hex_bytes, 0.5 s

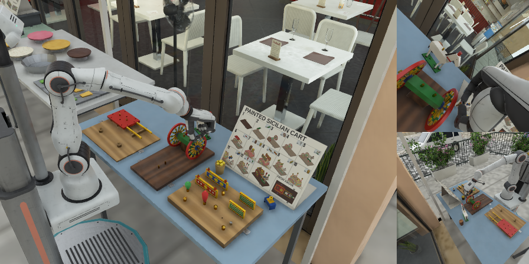R 43 918 1215, 16 98 -9, 70 -5 71, 0, tips 24 51 154, 26 80 156, 10 62 95, -14 59 85, -31 57 77. Base. Camera 1048, 2 59 81, 100 -3 0

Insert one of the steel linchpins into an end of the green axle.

82F7E09198297F57F7FF98008008008008008007F47F981F80180180C800800800800800800
